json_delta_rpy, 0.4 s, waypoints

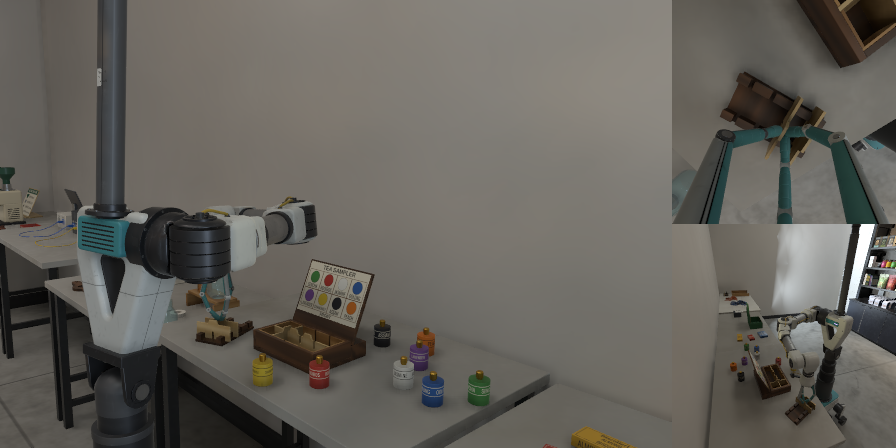R 499 227 65, 0 0 -100, -98 -18 0, 3, tips 0 -9 200, 5 5 199, -5 5 199. Base. Camera -657 -987 610, 81 56 -16, 57 -82 1

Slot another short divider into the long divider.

{"arm": {"position": {"x": 4.8, "y": -20.4, "z": 39.6}, "rotation": {"roll": -0.2, "pitch": 0.0, "yaw": 5.0}, "grip": 0.03, "thumb": {"thumb_x": 0.0, "thumb_y": 15.0, "thumb_z": -5.3}, "index": {"index_x": -14.0, "index_y": -10.5, "index_z": -7.0}, "middle": {"middle_x": 13.0, "middle_y": -11.5, "middle_z": -6.5}}, "base": {"forward": 0.1, "left": -0.1, "turn_left": 0.0}}
